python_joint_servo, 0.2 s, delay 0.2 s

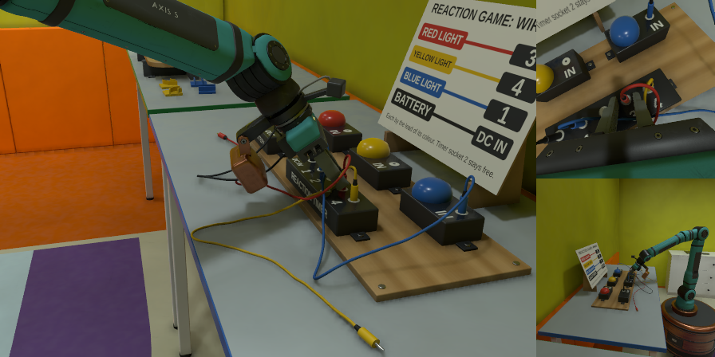R joints -15 -8 122 -36 43 -117, 643 66 73, 54 -26 -80, -44 -90 0, 26. Camera 174 -626 418, 41 83 -39, 90 -44 1
arm.servo_j([-0.263, -0.147, 2.134, -0.620, 0.743, -2.049])
arm.gripper.move(0.026)

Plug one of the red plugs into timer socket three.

arm.servo_j([-0.268, -0.169, 2.136, -0.619, 0.738, -2.052])
